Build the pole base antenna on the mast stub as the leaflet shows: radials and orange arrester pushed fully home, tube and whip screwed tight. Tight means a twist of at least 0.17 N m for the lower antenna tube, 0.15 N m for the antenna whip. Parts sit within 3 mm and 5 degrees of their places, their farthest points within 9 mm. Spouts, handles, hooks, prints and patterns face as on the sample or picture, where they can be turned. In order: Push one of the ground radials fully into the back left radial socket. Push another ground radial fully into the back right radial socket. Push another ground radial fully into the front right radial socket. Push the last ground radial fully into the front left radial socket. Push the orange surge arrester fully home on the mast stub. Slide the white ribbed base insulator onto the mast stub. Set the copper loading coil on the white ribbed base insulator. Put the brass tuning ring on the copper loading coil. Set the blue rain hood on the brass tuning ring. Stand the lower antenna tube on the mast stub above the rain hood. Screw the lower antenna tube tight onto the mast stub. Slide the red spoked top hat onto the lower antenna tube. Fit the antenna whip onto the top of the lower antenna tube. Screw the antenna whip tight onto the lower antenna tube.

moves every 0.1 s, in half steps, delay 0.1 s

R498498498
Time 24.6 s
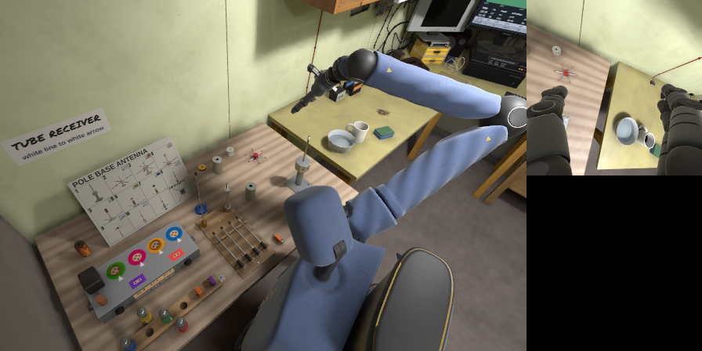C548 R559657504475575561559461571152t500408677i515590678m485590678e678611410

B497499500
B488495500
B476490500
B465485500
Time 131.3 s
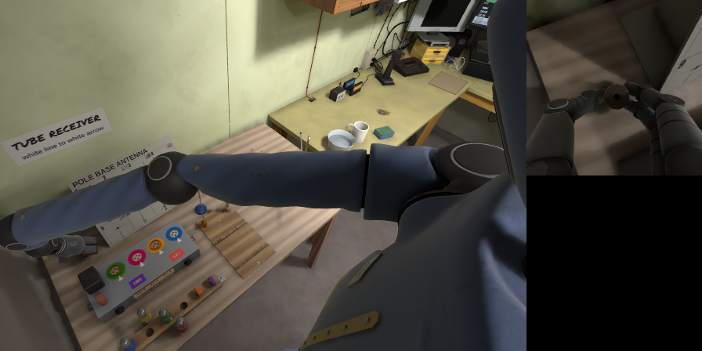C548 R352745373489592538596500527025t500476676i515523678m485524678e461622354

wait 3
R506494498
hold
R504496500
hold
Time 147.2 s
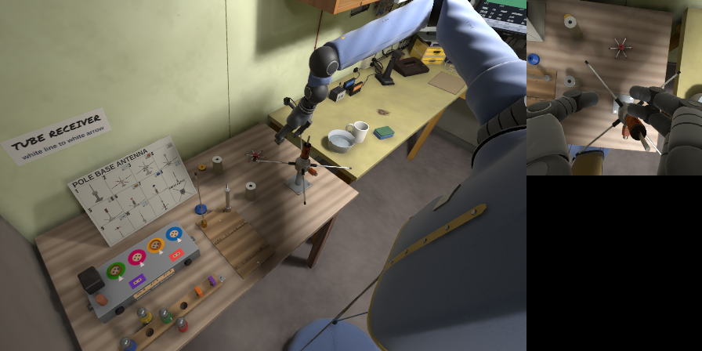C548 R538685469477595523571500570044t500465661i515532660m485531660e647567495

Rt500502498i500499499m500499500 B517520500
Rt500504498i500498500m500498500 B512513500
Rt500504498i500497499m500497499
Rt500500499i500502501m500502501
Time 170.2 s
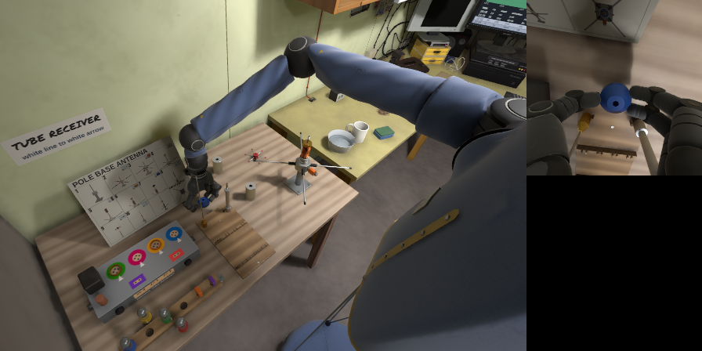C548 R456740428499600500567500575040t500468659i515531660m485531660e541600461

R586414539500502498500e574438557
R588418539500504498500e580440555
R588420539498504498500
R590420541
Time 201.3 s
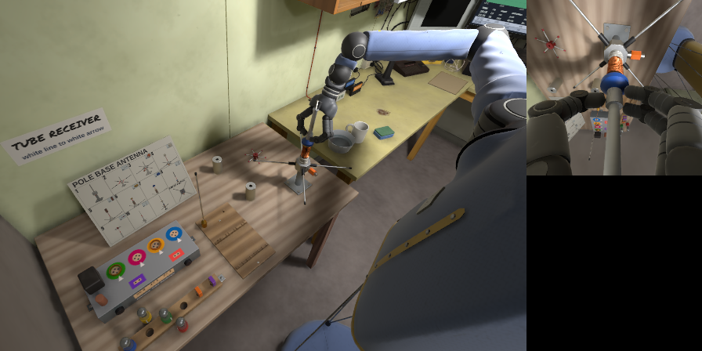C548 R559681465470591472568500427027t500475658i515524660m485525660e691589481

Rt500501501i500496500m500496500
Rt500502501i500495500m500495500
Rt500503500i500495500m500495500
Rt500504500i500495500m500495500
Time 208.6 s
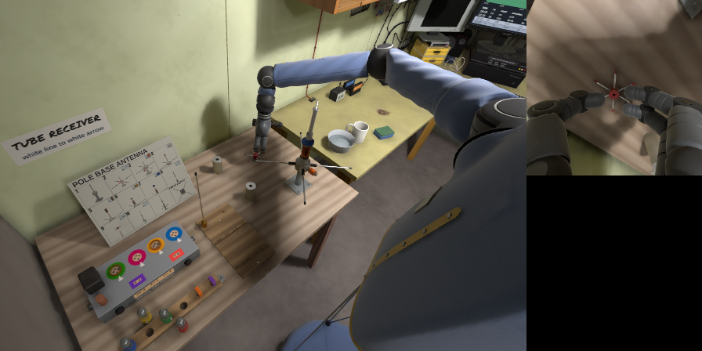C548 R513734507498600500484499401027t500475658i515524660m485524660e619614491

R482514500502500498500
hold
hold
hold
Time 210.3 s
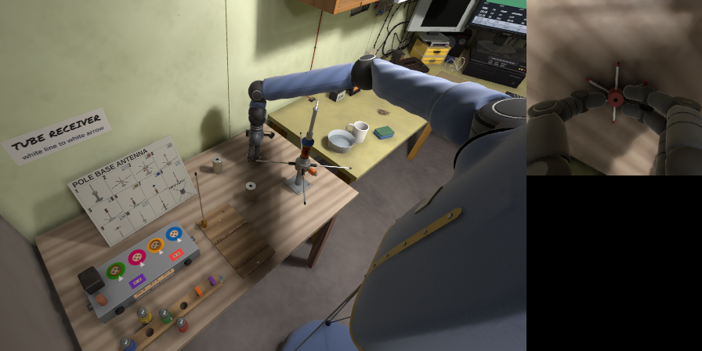C548 R508750509500600500483500401024t500476658i515522660m485523660e606622487

Rm500495500
Rt500500501i500495500m500495500
Rt500498500i500501500m500495500
Rt500500499i500499500m500500499
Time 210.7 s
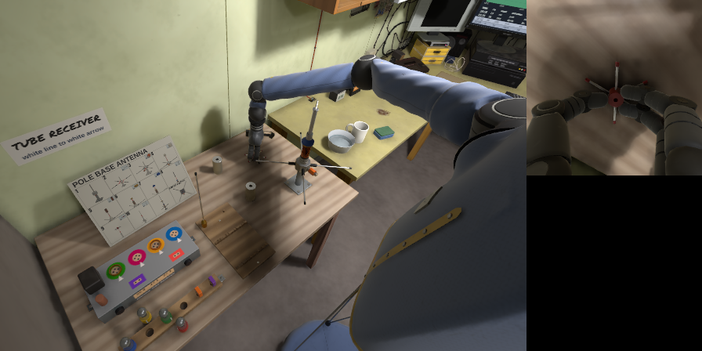C548 R508750509500600500483500401016t500479659i515518660m485517660e606622488

Rt500504498i500498499m500500499
Rt500505498m500500499
hold
Rt500504499i500496499m500497499
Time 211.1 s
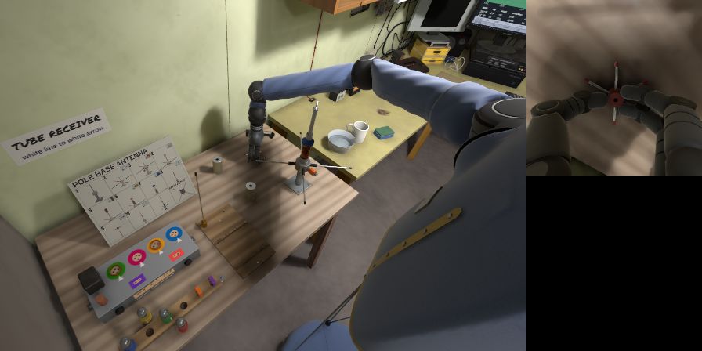C548 R508750509500600500483500401015t500480658i515518660m485518660e606622487

hold
hold
R500470496i500496498
R500440496
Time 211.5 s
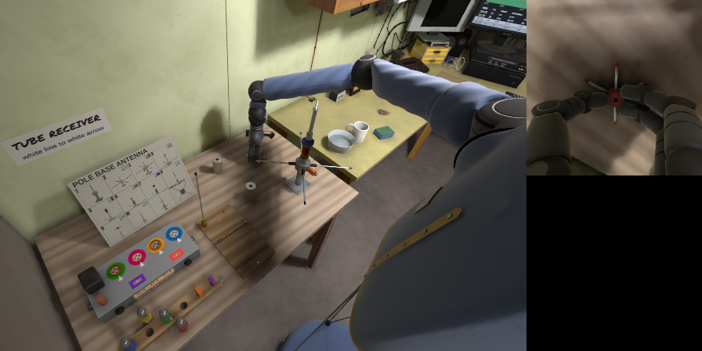C548 R508750509500600500483500401015t500480658i515518660m485517660e606622488

R500408498t500504498i500495498m500497499e510456512
R502388496e512448514
R504378488498502500500t500505497i500494497m500496498e514446514
R508378480t500505498
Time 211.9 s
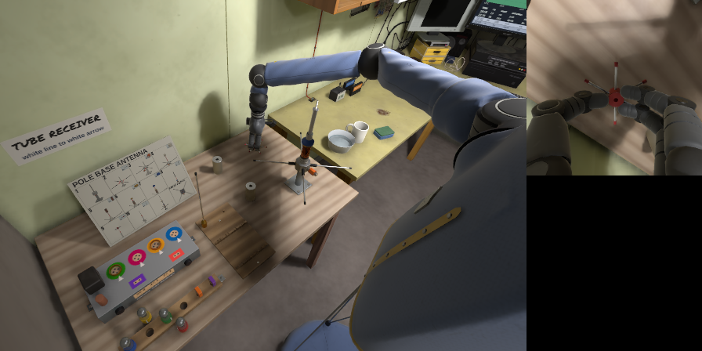C548 R509729508500600501483501401015t500480658i515518660m485517660e611613490

R514380470500502498500m500495498
R520384456500504498500t500505498
R526392444498504498500e530446508
R531394438498504498500e528424508
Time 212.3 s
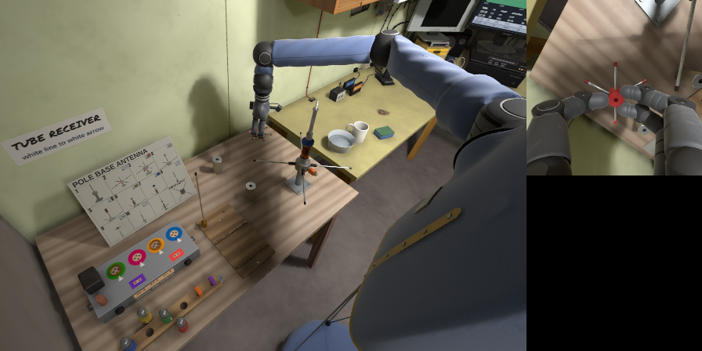C548 R512704501499600501481501402014t500481658i515518660m485516660e618603493

R533398434498506498500
R533400430498506498500
R533402430498504498500e522402500
R533402430498504498500e520398496
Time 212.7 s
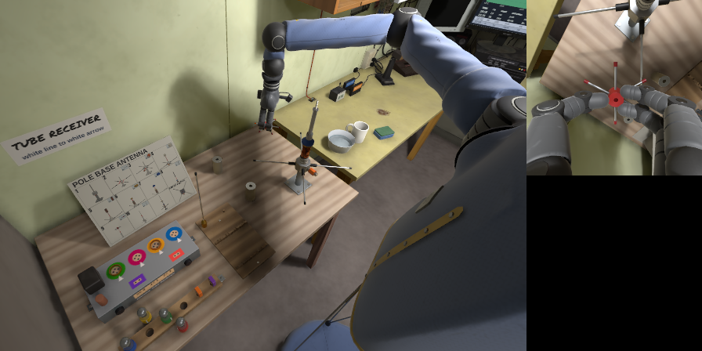C548 R519685489499600501477501403014t500481658i515518660m485516660e625586495

R537398430498506498500e524402492
R539402434498506498500e528414490
R542406444496506498500e536422488
R546412452e538424484
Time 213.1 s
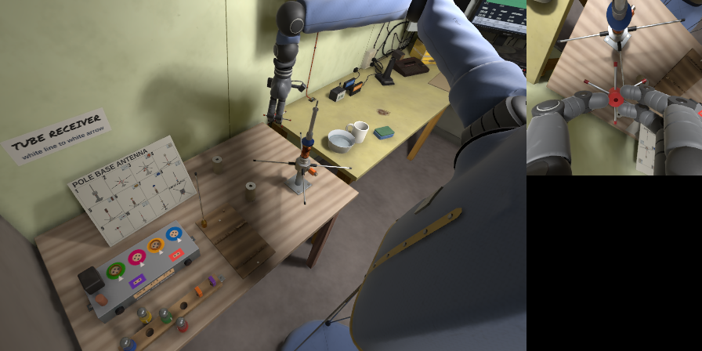C548 R528663473499600501473501404014t500481658i515518660m485516660e631564493

R550416462498504498500e544428482
R552422472e550434480
R554426478498504498500e554440478
R556432484498504498500e560450479
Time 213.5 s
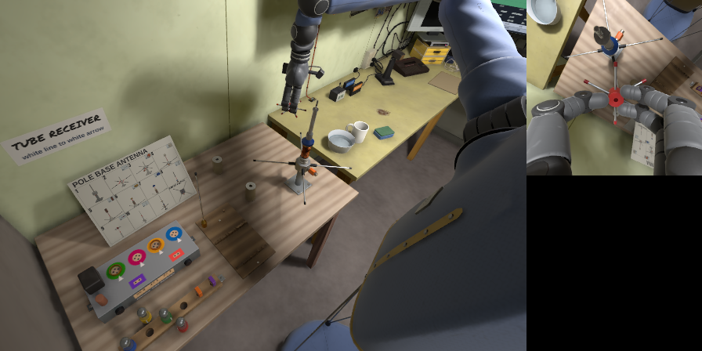C548 R539646467499600501471501404014t500481658i515518660m485516660e642548489

R554438488498504498500e558454476
R546452492e548460478
R532464494500502498500e534474484
R516478496e518488492
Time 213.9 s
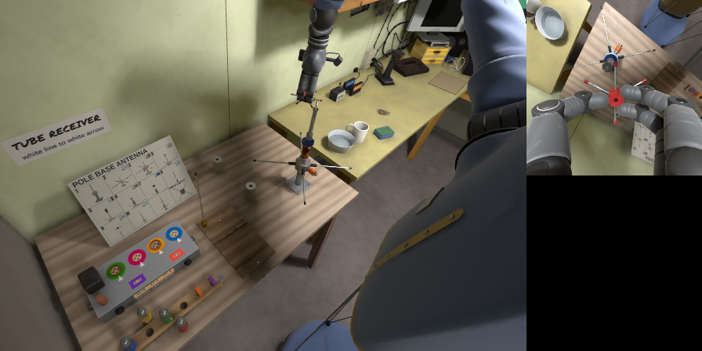C548 R550634465499600500468500405014t500481658i515518660m485516660e654538484

hold
hold
hold
R502496496
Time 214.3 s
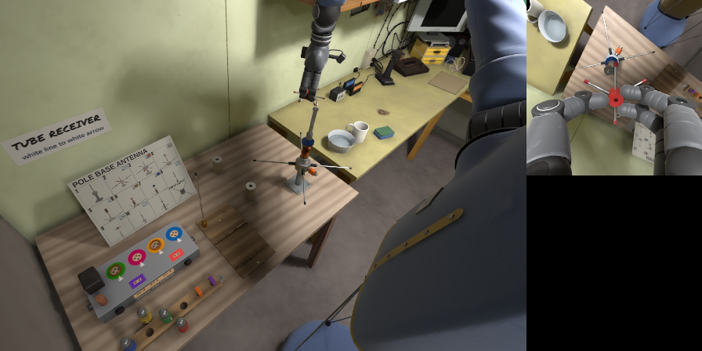C548 R551633465500600500468500405014t500481658i515518660m485516660e656536483

Ri500493496
hold
hold
hold
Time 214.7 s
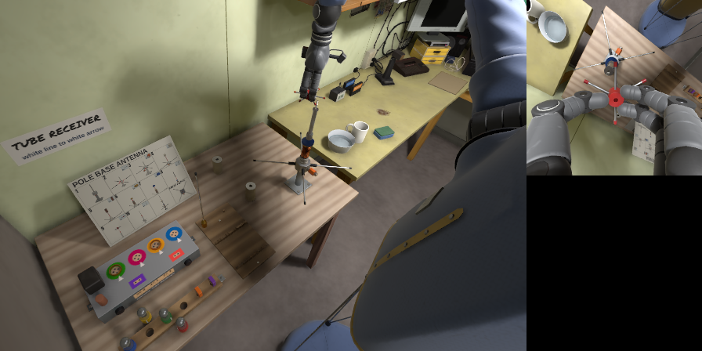C548 R551633465500600500468500405014t500480658i515518660m485516660e656536483

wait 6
R514498498498502500500
R526498498496504500500e534514498
R536498500496506500500e544512494
R536498500496508500500e544512494
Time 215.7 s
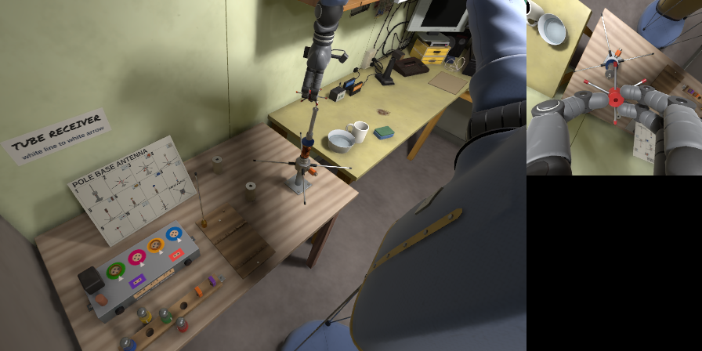C548 R554633465500600499466499406014t500480658i515518660m485516660e660537483

R528504498496506500500e534518498
R516506498e522516500
Re510512502
R500500496
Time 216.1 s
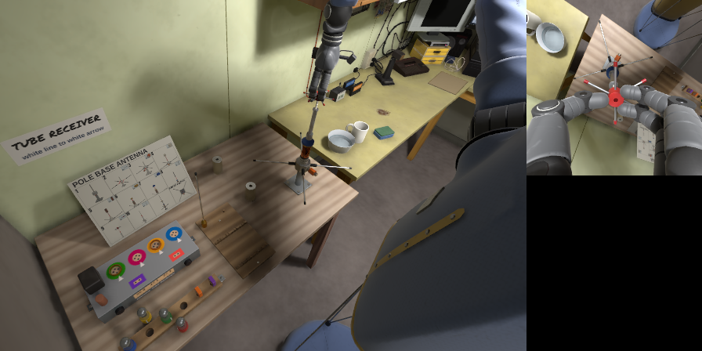C548 R560634466500600496463496407014t500480658i515518660m485516660e666539482

hold
hold
hold
hold
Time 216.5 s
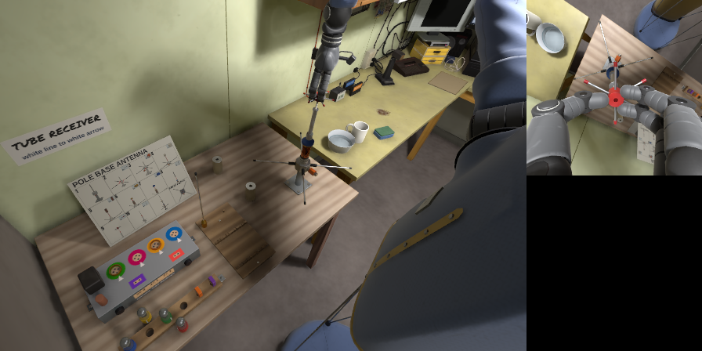C548 R560634466500600496463496407014t500480658i515518660m485516660e666539482

hold
R502496496t500504499
hold
R500496496
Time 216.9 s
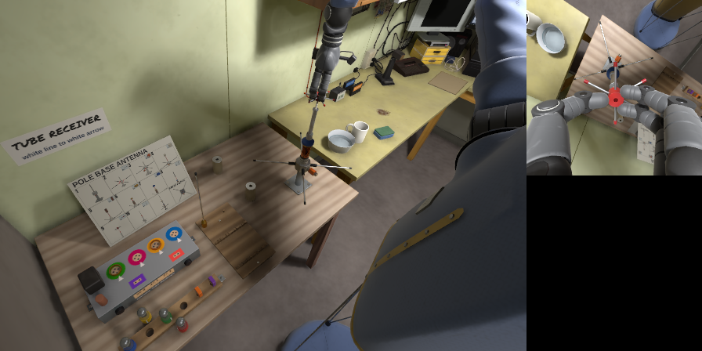C548 R560634466500600496463496407014t500480658i515518660m485516660e666539482

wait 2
R500498496
R500502496
R500504496
R500504498
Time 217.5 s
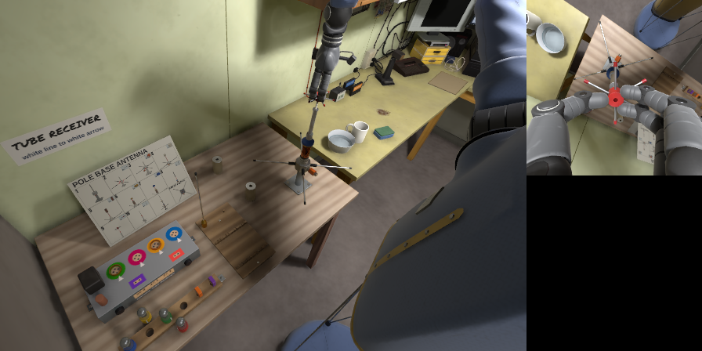C548 R560635466500600496463496407014t500480658i515518660m485516660e666539482

R500504498
R500504496
R500502496
R500500496
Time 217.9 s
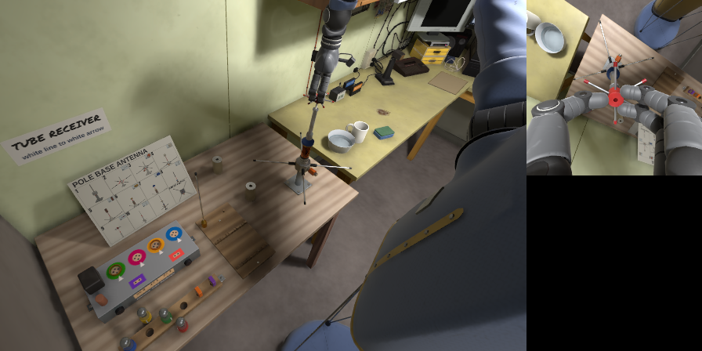C548 R560636466500600496463496407014t500480658i515518660m485516660e666540482

hold
hold
R500506496
R502518496e506510502
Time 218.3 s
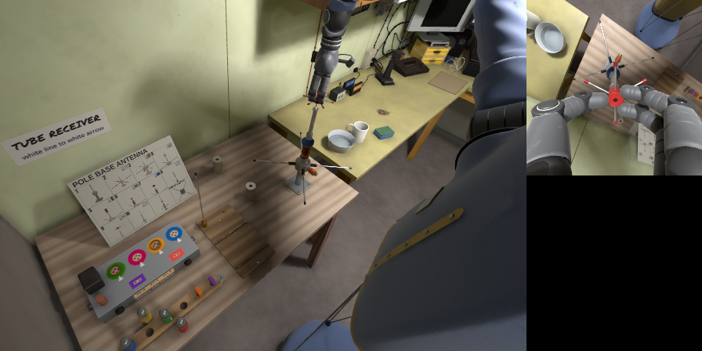C548 R560637466500600496463496407014t500480658i515518660m485516660e666540483

R502524496e506510502
R500524496
R500520496
R500514496
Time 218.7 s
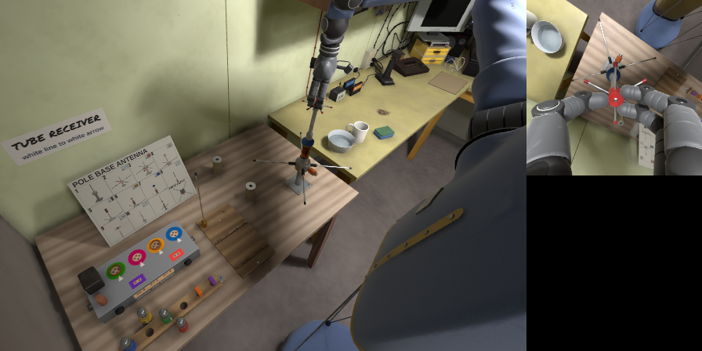C548 R560643466500600496463496407014t500480658i515518660m485516660e665541483

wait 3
Rt500502499i500496498m500498499
Rt500500501i500499500m500499500
Rt500498500i500502500m500502500
Rt500497500i500503500m500503500
Rt500496500i500504500m500504500
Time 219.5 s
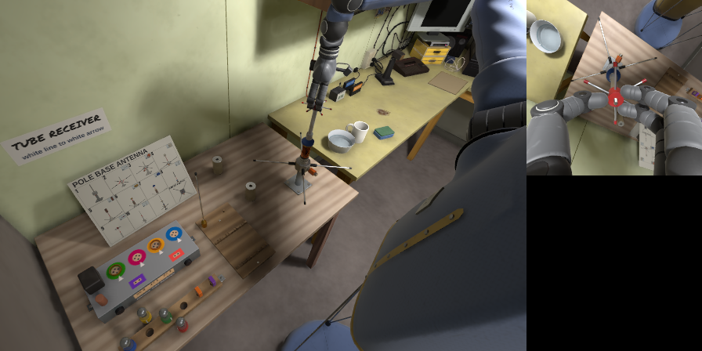C548 R560644466500600496463496407016t500479658i515519660m485517660e665542483

R500494496t500493500i500508500m500509500
R500472496t500493500i500509500
R492448494500498502500t500497500i500506500
R454442488498490502500i500501500e470464496
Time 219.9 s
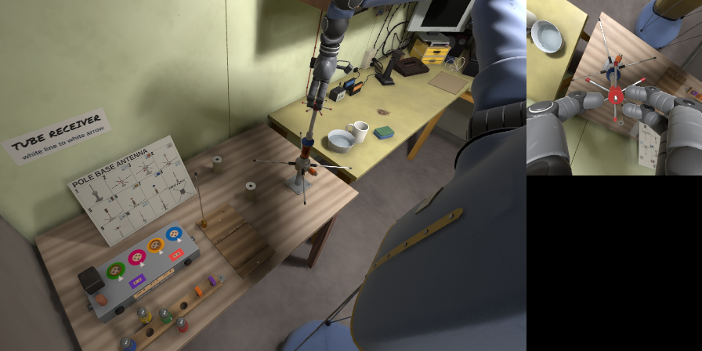C548 R560640466500600496463496407031t500472658i515527660m485525660e666542483

R418450481496482504500t500500501e432450497
R404464479496480504500t500500501e424456499
R416476481496482504500e436472499
R436482485496486504500e454484500
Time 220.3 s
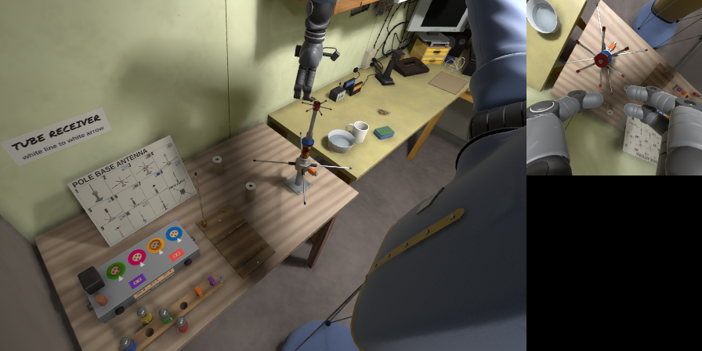C548 R543631463498600493475493403032t500472659i515527660m485526660e653532482

R460486492498492504500
R482492494500496504500
hold
R502496494
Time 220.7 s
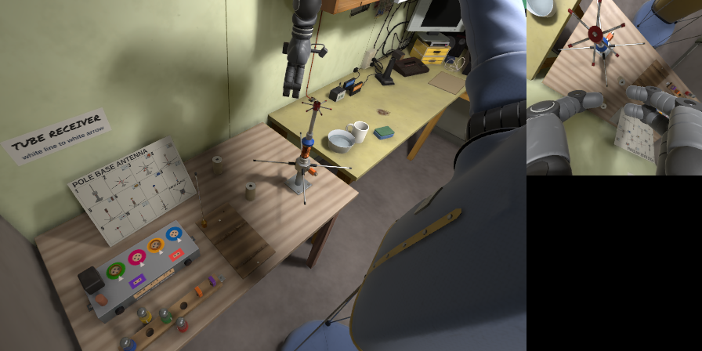C548 R535629462497600492481491402032t500472659i515526660m485526660e645528482

hold
hold
hold
R498498496
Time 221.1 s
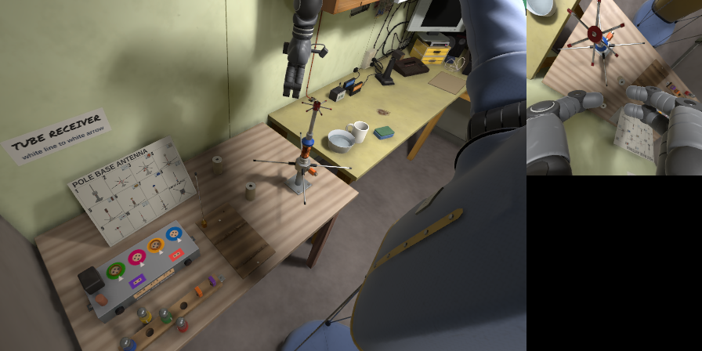C548 R535629462496600492481491402032t500472659i515526660m485526660e645528482

hold
hold
B499500500
B492501500
B479504500
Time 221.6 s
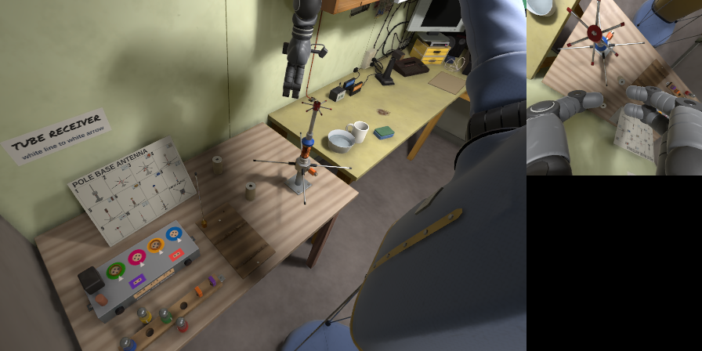C548 R535629462496600492481491402032t500472659i515526660m485526660e645528482

B465507500
R508490488 B454508500
B447509500
B443510500
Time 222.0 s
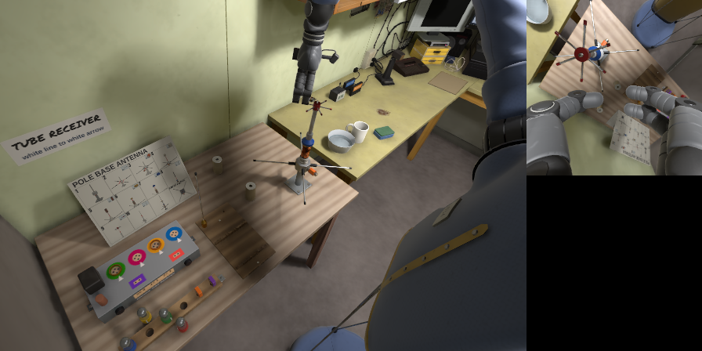C548 R545629452497600492481491402032t500472659i515526660m485526660e656528471

B447509500
B453508500
B464507500
B478504499
